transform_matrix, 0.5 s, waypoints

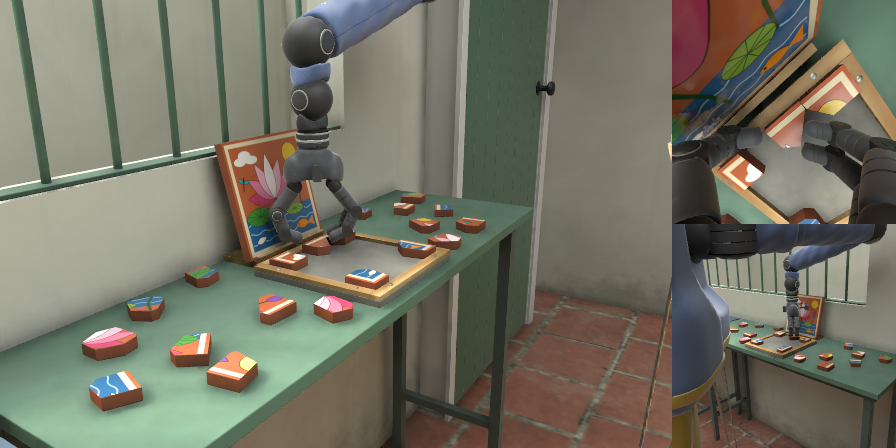R 708 -373 838, 0 0 -100, -100 -9 0, 47, tips 0 -37 162, 15 33 160, -15 33 160. Base. Camera 753 712 1189, -7 -96 -28, -100 8 -2
matrix: 0.093 -0.996 0.000 0.708 -0.996 -0.093 -0.003 -0.373 0.003 0.000 -1.000 0.838; gripper: 0.047; thumb: 0.000 -0.037 0.162; index: 0.015 0.033 0.160; middle: -0.015 0.033 0.160
base: 0.000 0.000 0.000

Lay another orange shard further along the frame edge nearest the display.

matrix: 0.268 -0.963 0.012 0.666 -0.963 -0.268 0.004 -0.429 -0.001 -0.012 -1.000 0.862; gripper: 0.051; thumb: 0.000 -0.037 0.161; index: 0.015 0.036 0.162; middle: -0.015 0.036 0.162
